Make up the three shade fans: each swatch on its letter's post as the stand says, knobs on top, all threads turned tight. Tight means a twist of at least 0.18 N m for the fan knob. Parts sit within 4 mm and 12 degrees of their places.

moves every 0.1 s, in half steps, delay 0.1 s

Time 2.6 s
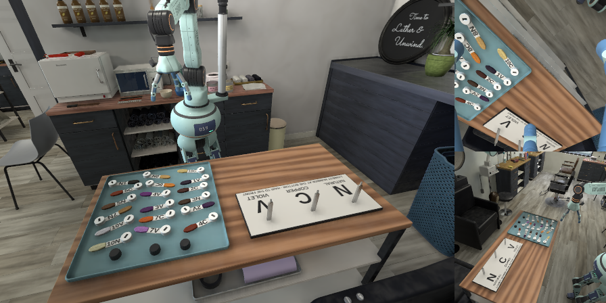C532 R442563467500600500588500548142t500418647i571541647m429541647e453481551

hold
R500492498
R500478498e500480500
R500470498e498464500
R502476496e498462500
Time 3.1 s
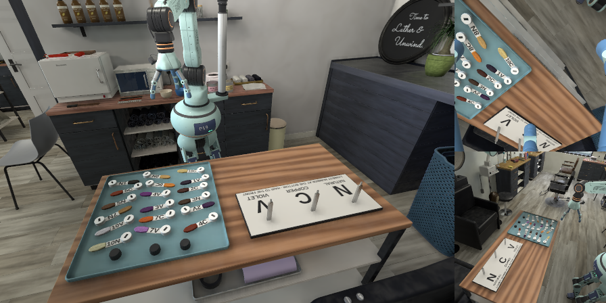C532 R442559467500600500588500548142t500418647i571541647m429541647e453480551

R502498498e498482498
R497502506
hold
hold
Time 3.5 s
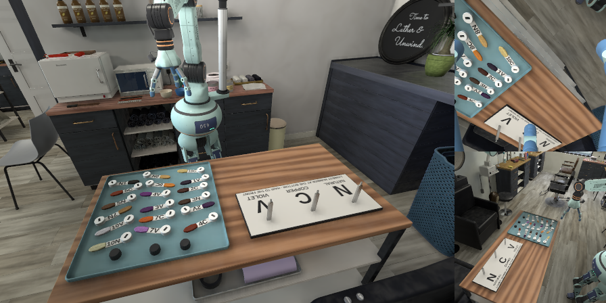C532 R442558467500600500588500548142t500418647i571541647m429541647e452475551

hold
R502500496
B504503497
B512508491
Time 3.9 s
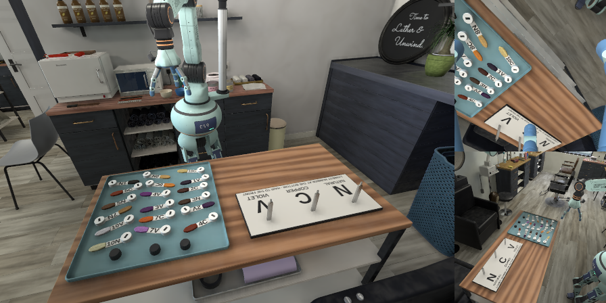C532 R442558467500600500588500548142t500418647i571541647m429541647e452475551

B522515484
B531520478
B539525473
B545529469
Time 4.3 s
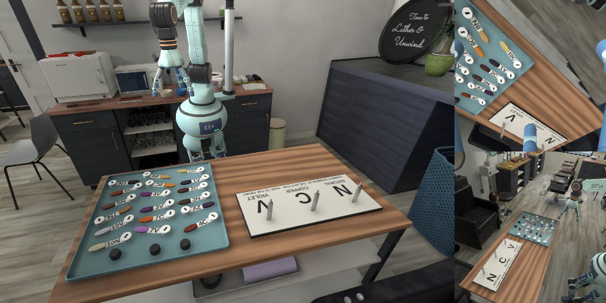C532 R447558462500600500590500543142t500418647i571541647m429541647e460475546

B549531466
B551533463
B552533462
B551532464
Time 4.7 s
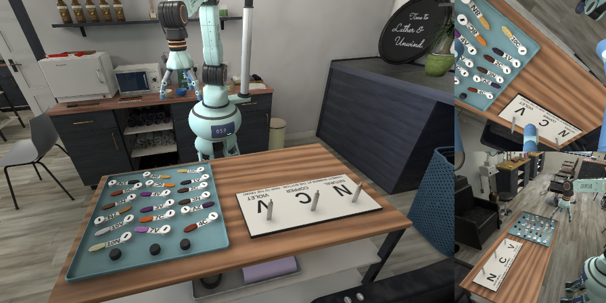C532 R458558450500600500594500534142t500418647i571541647m429541647e479475533

B548531466
B542527470
B535522475
B528518480
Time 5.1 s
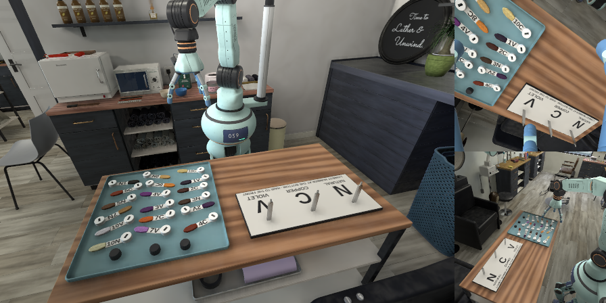C532 R467558438500600500597500524142t500418647i571541647m429541647e496475519

B518513487
B509507493
hold
hold
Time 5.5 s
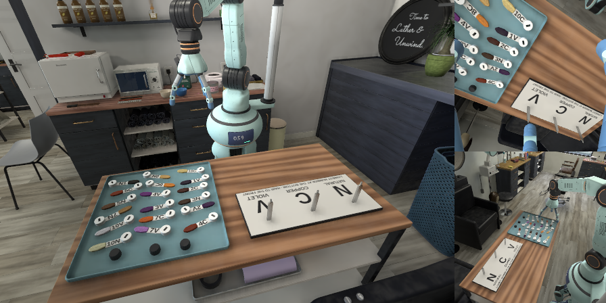C532 R470558434500600500598500521142t500418647i571541647m429541647e503475512

hold
hold
hold
hold
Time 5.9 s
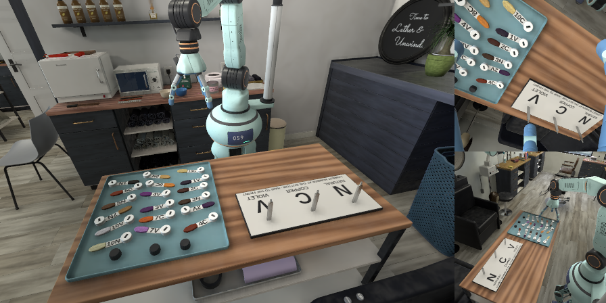C532 R469558434500600500598500521142t500418647i571541647m429541647e503475512

hold
R500522496t500507500i494497500m506497500
R503548490500498500500t500512500i490494500m510494500
R503574486500496500500t500511500i490494500m510494500
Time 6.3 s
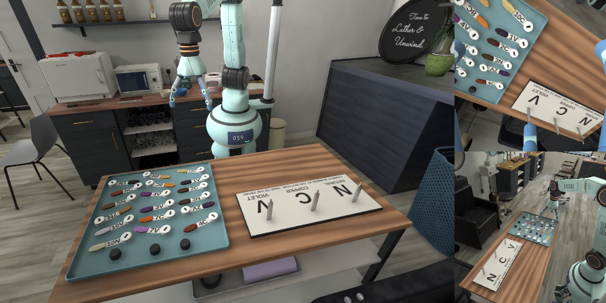C532 R469561434500600500598500521140t500422647i567539647m433539647e503475511

R504592482500496500500t500509499i491495499m509495499
R504600482500496500500t500506500i491495500m509495500
R504606480500494500500t500505500i490495500m510495500
R504604480498494500500t500505500i490494500m510494500
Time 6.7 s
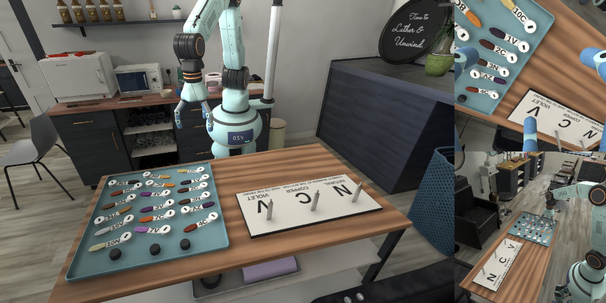C532 R470581430500600501597500524113t500434647i555532647m445532647e500478503

R506606481498494500500t500507500i490494500m510494500
R506606483t500508500i490494500m510494500
R504604482498496502500t500508500i490494500m510494500
R504602480498496502500t500508500i490494500m510494500
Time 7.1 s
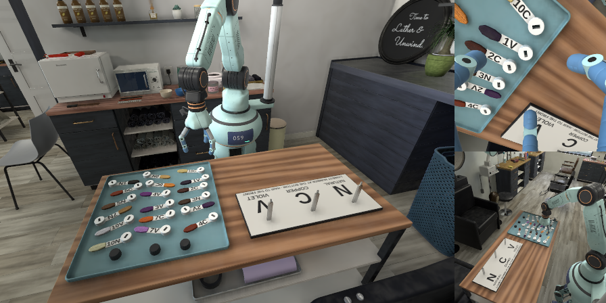C532 R471605426500600501596499528089t500442647i543525647m457525647e496485490

R504594482500496500500t500508500i490494500m510494500
R503576486500496500500t500509500i489494500m511494500
R503552490t500511500i489494500m511494500
R502526496498498500500t500512500i490494500m510494500
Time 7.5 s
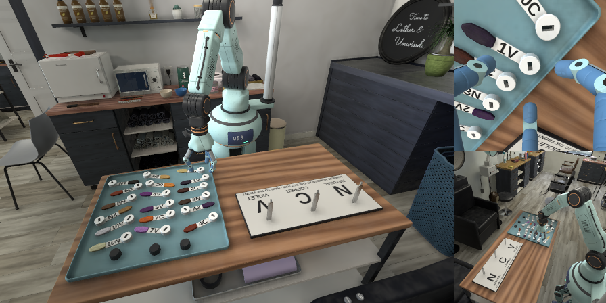C532 R472623422500600501595500531064t500453647i531518647m469518647e493495477

R500508500t500512500i495497500m505497500
Rt500512500i497498500m503498500
Rt500503499i498499499m502499499
Rt500509497i486492495m514492495
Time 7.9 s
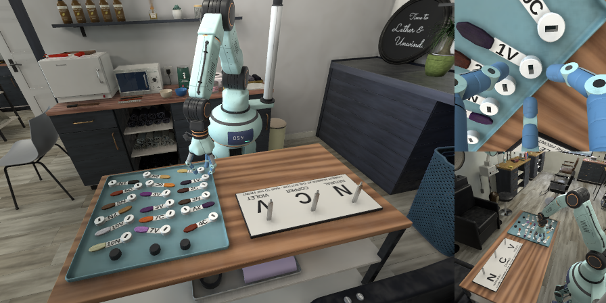C532 R472625422500600500595500532043t500467647i524514647m476514647e492497475

R500502500t500505500i499500500m501500500
R500518502t500513497i487492494m513492494
R500534502t500501501i506503502m494503502
R500536500t500499501
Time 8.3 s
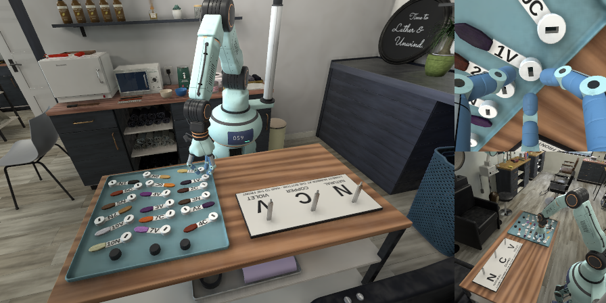C532 R472628422500600500595500532024t500476645i515509644m485509644e492497474

R500526500
R500518500
R500512500
R500506500i501501500m499501500
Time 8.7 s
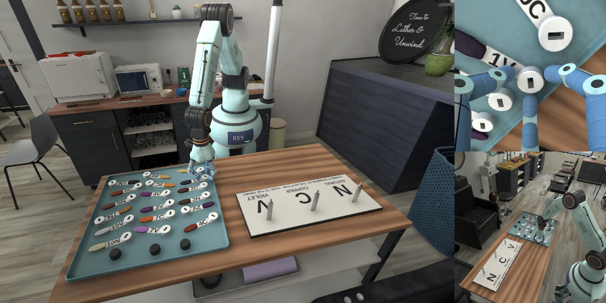C532 R472633422500600500595500532037t500473646i523513646m477513646e491501471

hold
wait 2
Rt500505500i496498500m504498500
hold
Ri496498500m504498500
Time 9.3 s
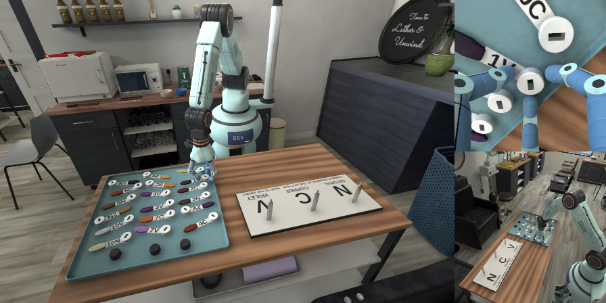C532 R472634422500600500595500532037t500474646i523513646m477513646e491501470

Rt500505500i496498500m504498500
Ri496497500m504498500
Rt500501500i499499500m501499500
Rt500508496i488493494m512493494
Rt500517491i478487486m522487486
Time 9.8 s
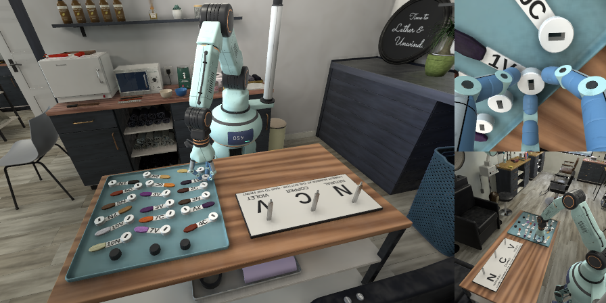C532 R472634422500600500595500532028t500479647i519511647m481511647e491501470

Rt500523487i472483480m528484480
Ri473484482m527485482
R500490500
R500470500t500521489
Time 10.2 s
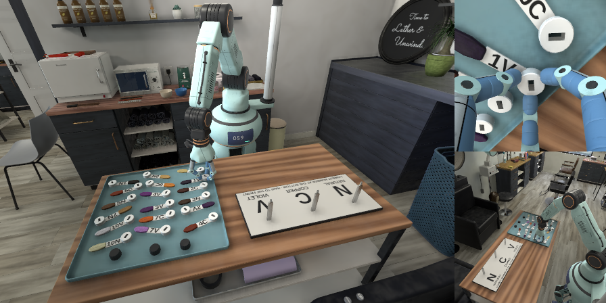C532 R472634422500600500595500532024t500481646i518511646m483510645e491501470

R504456496500506500500i473484482
R511450489500514500500
R522452478500528500500
R534460467500542500500
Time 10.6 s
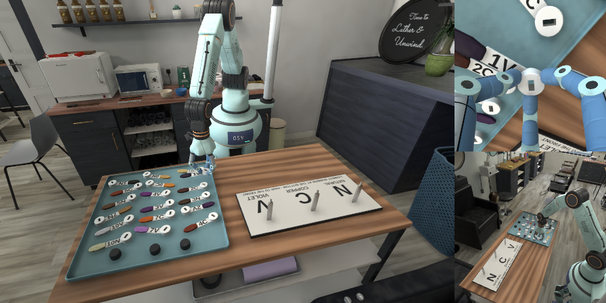C532 R473624421500600500597500524024t500481646i518511646m483510645e492497474

R543468456500554500500
R552472447500564500500
R559474442500570500500
R563474438500572498500
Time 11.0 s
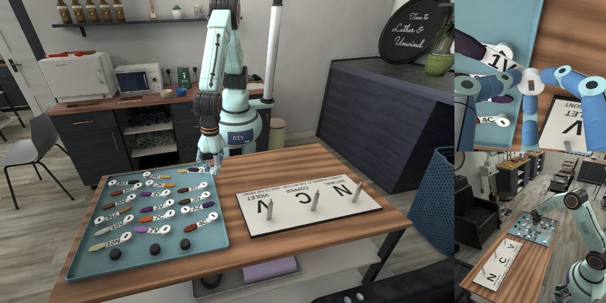C532 R483617411500600500598500482024t500481646i518511646m483510645e498496474

R565472437500574498500
R563474436500576500500
R563474438500574500500
R563474438498572498500
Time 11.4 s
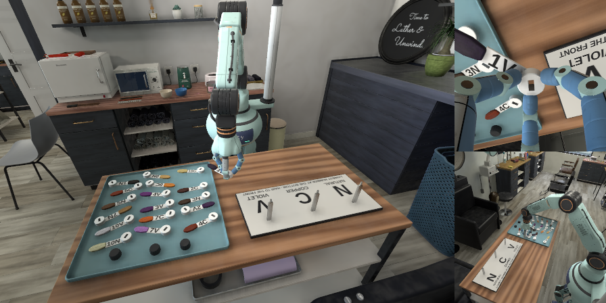C532 R497611397499600501574501432024t500481646i518511646m483510645e504500469

R563474438498574498500
R561476438500574500500
R561474438500574500500
R563474436498574500500
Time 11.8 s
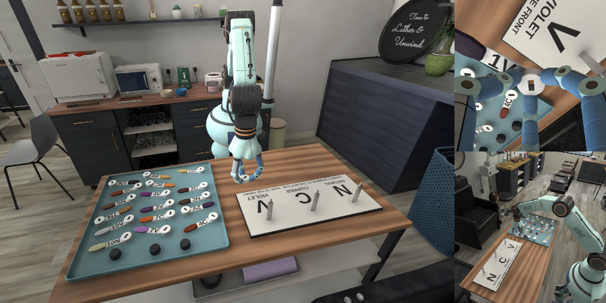C532 R511605383500600501527501404024t500481646i518511646m483510645e510507463

R561476440498570500500
R556478446500566500500
R545482455500556498500
R536486464498544498500
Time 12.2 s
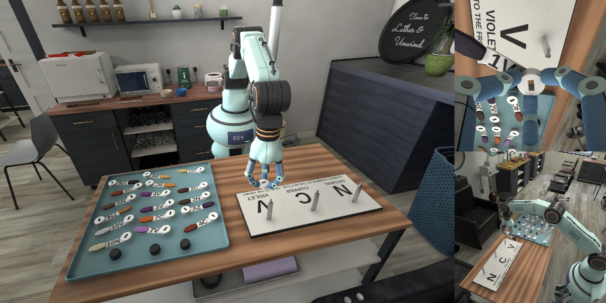C532 R523600371500600501477501403024t500481646i518511646m483510645e516518456

R525490477498528500500
R509496491498512500500
hold
Rm527486484
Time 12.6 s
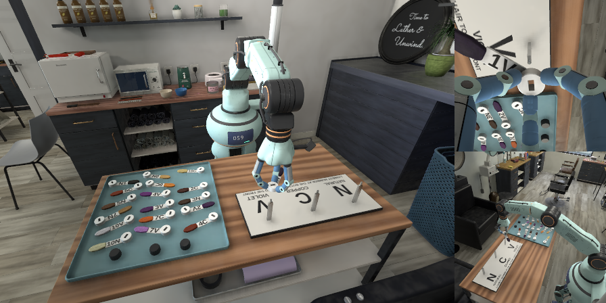C532 R527598367500600500460500408024t500481646i518511646m483510645e518525452

hold
R500508500500498500500
R500526502500496500500
R500538504500494500500
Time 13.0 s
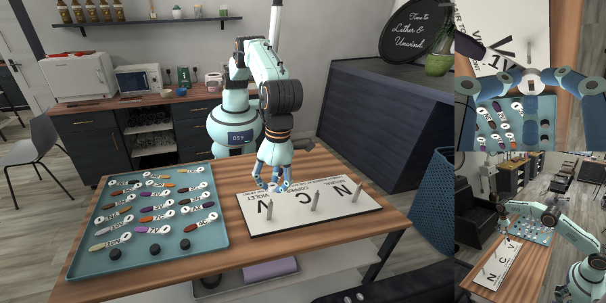C532 R527600367500600500461500408024t500481646i518511646m483510646e518525452

R500540504
R500534502
R500526500
R500520500
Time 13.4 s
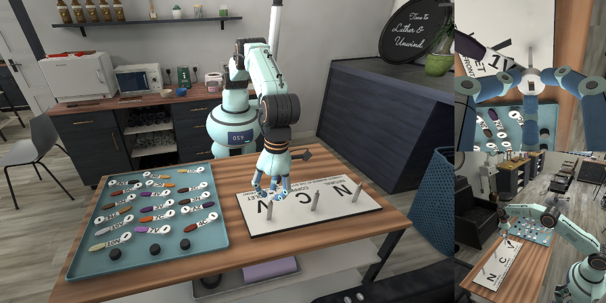C532 R527608367500600500463500407024t500481646i518511646m483510646e518526452

R500516500
R500514500
R500512500
R500514500
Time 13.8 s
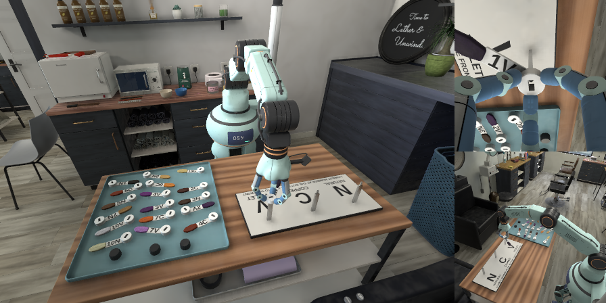C532 R527611367500600500463500407024t500481646i518511646m483510646e518528451

R500516500
R500522500
R500530500
R500538500
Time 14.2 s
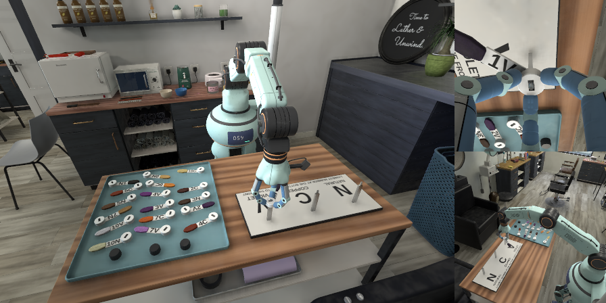C532 R527615367500600500463500407024t500481646i518511646m483510646e518529451

R500540500
R500540500
R500540500
R500542500
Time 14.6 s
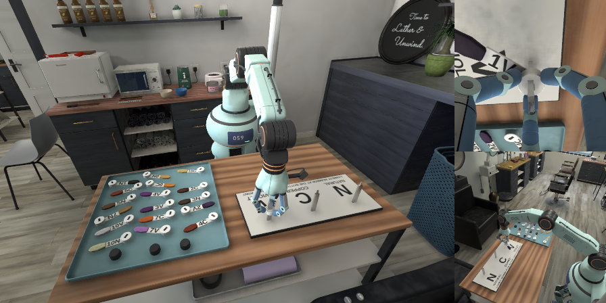C532 R527624367500600500463500407024t500481646i518511646m483510646e518533449

R500540500
R500532500
R500520500
R500508500
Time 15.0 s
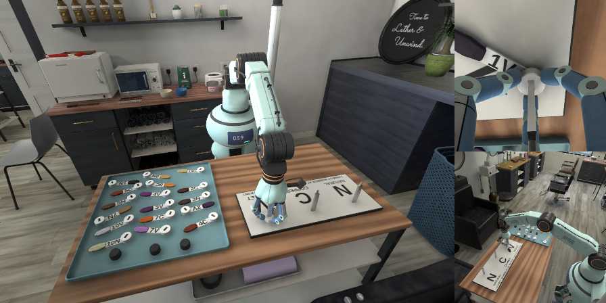C532 R527632367500600500463500407024t500481646i518511646m483510646e519537448

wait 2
Rt500511495i485491492m514493493
R500500500t500499500i499500500m501500500
Rt500498500i502501500m498501500
R500496500t500496500i503502500m497502500
R500482500t500497500m497502500
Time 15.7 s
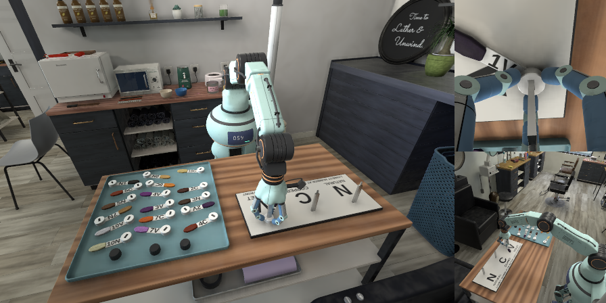C532 R527632367500600500463500407028t500479646i520512646m481511646e519537448

R500464500500496500500i502501500m498501500
R500448500500484500500t500498500m498501500
R498436500500470500500t500498500
R490426499500454500500t500497500i501500500m498500500
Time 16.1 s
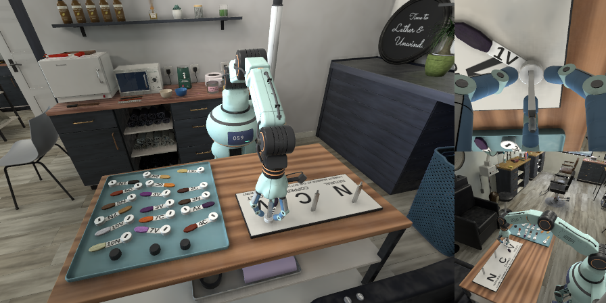C532 R527625367500600500468500405034t500476646i522513646m479513646e518534449

R477426504502444500500
R447448508502436500500t500499501
R416482513500432500500
R402510516500432500500
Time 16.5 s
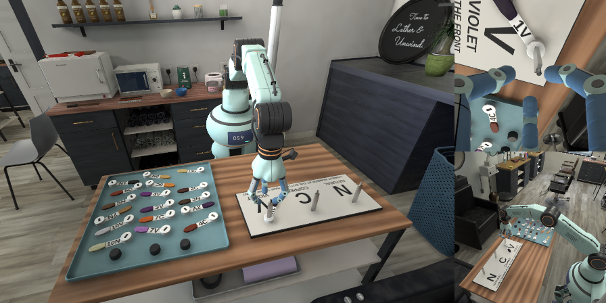C532 R521611368500600500507500400037t500473646i523513646m477513646e515526452

R400522517500430502500
R404528516500430502500
R404530516500430500500
R402532516500432500500
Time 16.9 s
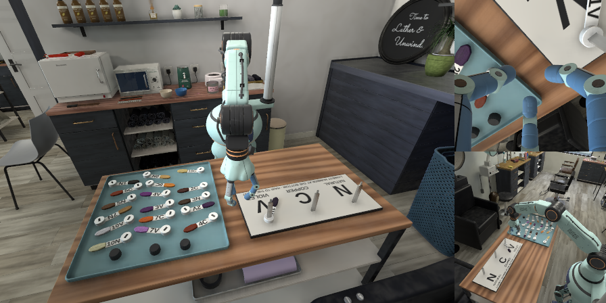C532 R500615372500600500555500417037t500473647i523513646m477513646e505522453

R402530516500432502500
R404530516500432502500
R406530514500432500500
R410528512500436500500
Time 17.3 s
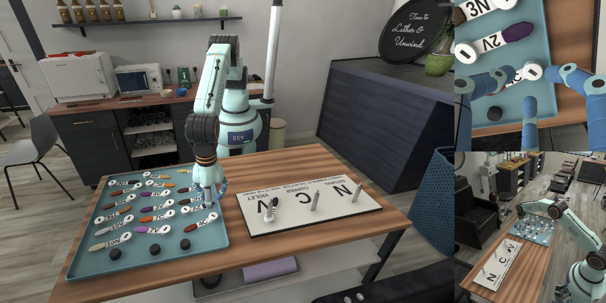C532 R479621375500600500589500455037t500473647i523513646m477513646e495524454

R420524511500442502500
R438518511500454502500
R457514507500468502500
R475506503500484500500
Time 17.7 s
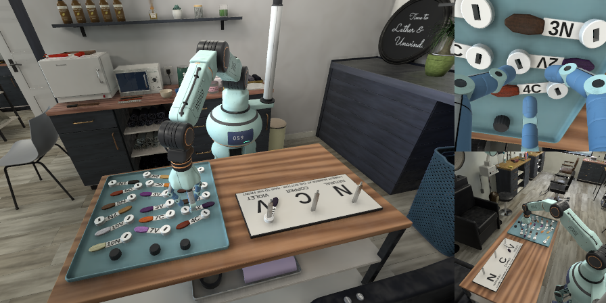C532 R462627378500600500600500496037t500473647i523513646m477513646e486528454

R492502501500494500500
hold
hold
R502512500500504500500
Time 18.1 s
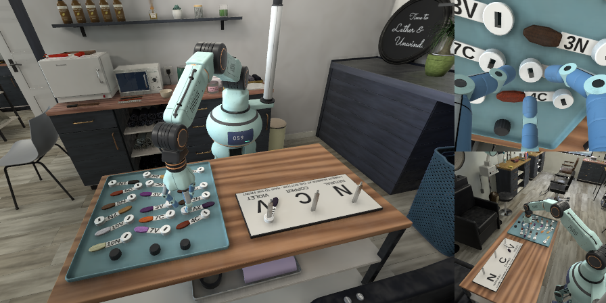C532 R458628379500600500600500504037t500473647i523513646m477513646e484529454

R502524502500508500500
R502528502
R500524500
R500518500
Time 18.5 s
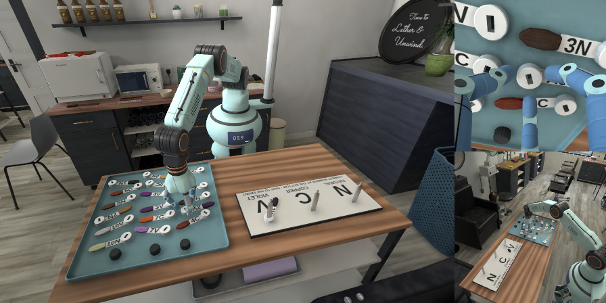C532 R459632379500600500600500500037t500473647i523513646m477513646e484531453

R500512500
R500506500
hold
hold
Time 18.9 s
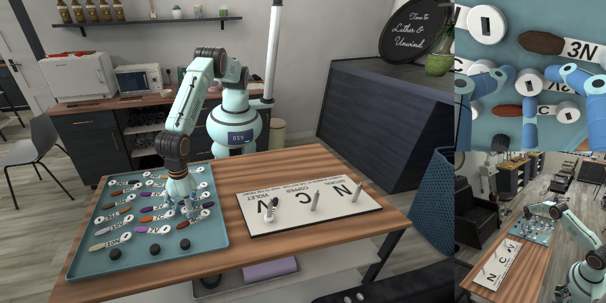C532 R459634379500600500600500500037t500473647i523513646m477513646e484532452

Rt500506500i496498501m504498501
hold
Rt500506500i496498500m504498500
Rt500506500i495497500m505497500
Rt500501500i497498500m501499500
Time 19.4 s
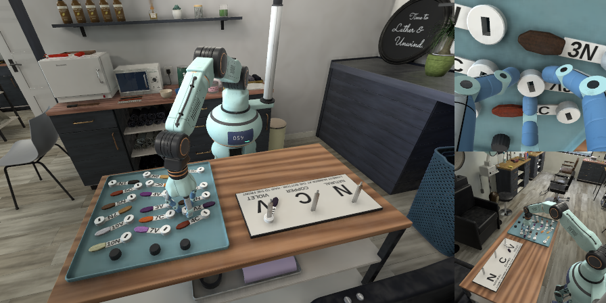C532 R459634379500600500600500500029t500479647i520512647m480512647e484532452

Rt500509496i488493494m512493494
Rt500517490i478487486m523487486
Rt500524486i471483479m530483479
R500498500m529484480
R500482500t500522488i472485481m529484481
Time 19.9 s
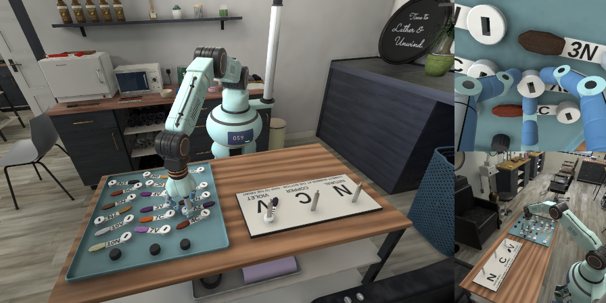C532 R459634379500600500600500500024t500482646i518510646m481510646e484532452

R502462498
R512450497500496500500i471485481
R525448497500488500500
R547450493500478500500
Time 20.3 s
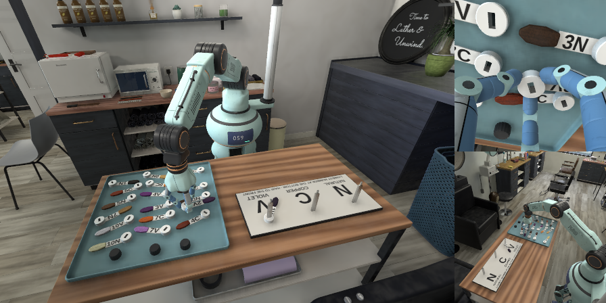C532 R460628379500600500600500501024t500482646i518510646m482511646e485528454

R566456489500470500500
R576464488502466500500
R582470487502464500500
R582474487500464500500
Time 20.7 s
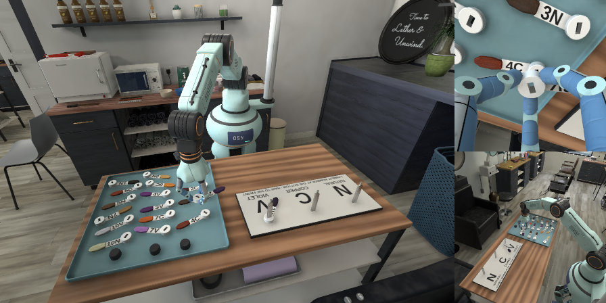C532 R473618377500600500598500522024t500482646i518510646m482511646e492523455

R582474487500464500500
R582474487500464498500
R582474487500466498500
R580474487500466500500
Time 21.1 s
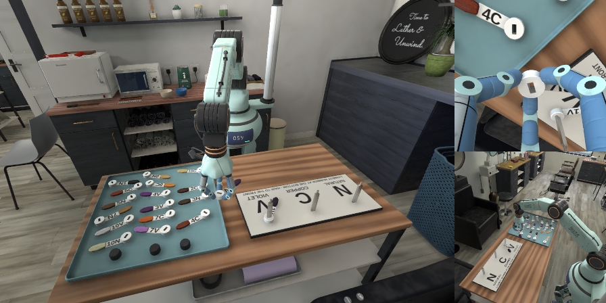C532 R491612374500600500588500548024t500482646i518510646m482511646e501520455

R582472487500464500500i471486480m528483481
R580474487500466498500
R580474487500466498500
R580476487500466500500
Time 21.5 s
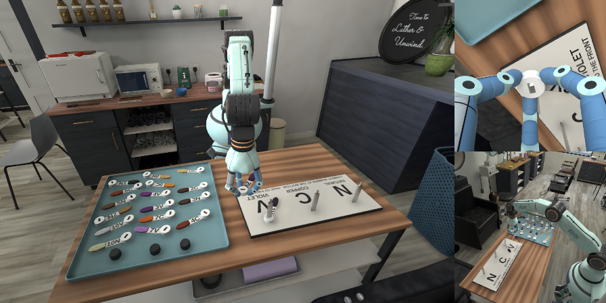C532 R508606370500600500573500569024t500482646i518510646m481510646e509521454

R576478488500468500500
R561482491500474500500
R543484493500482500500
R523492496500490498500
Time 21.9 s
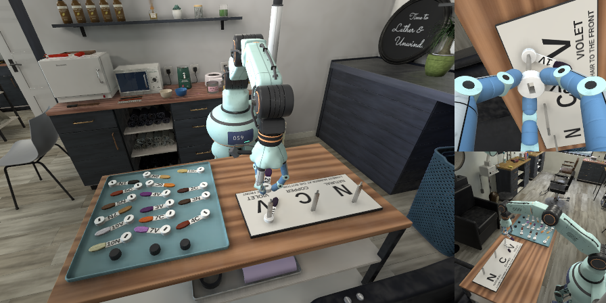C532 R524601368500600500554500584024t500482646i518510646m481510646e517524453

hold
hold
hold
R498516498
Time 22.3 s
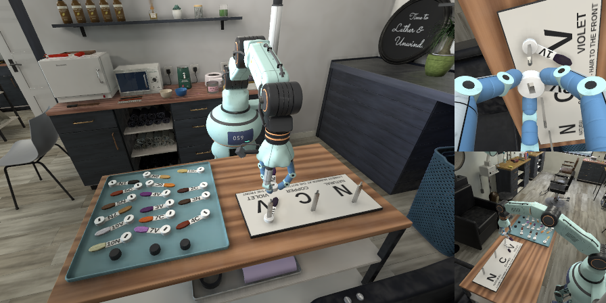C532 R527600367500600501551499586024t500482646i518510646m481510646e518525452

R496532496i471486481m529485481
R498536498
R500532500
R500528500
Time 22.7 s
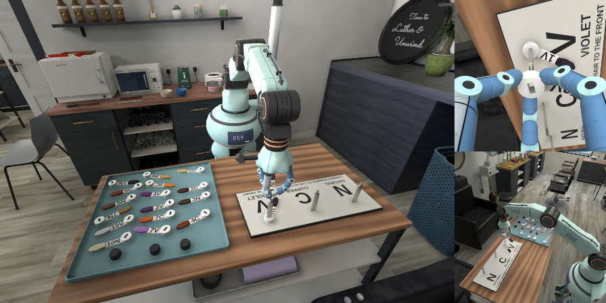C532 R527606367500600501551499586024t500482646i518510646m481510646e518527451

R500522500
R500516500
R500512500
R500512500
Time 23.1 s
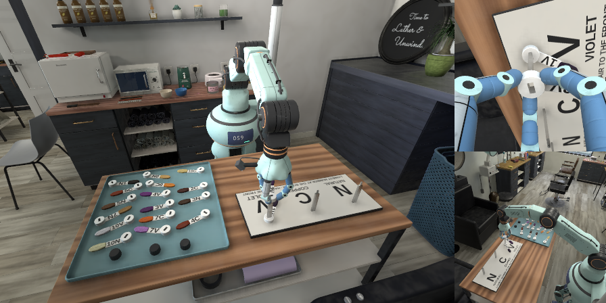C532 R527611367500600501551499586024t500482646i518510646m481510646e518529451

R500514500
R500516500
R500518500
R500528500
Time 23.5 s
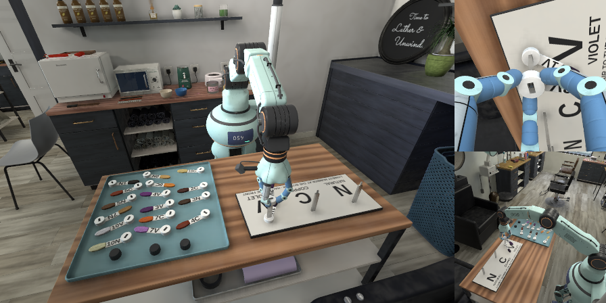C532 R527614367500600500551499586024t500482646i518510646m481510646e518530450

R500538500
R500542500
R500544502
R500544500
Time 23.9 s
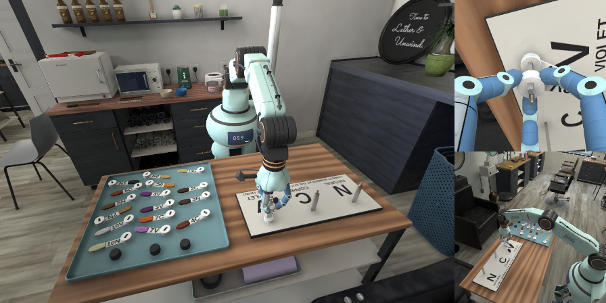C532 R527621367500600501551499586024t500482646i518510646m481510646e518533449

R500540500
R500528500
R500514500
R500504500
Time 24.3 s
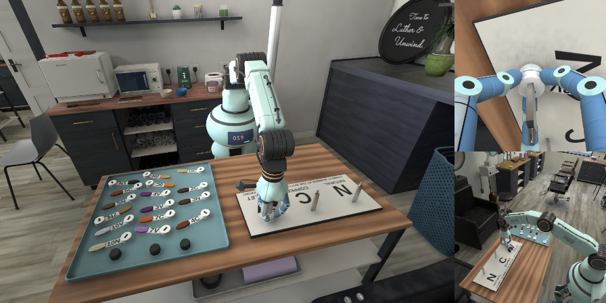C532 R527629367500600501551499586024t500482646i518510646m481510646e518537448

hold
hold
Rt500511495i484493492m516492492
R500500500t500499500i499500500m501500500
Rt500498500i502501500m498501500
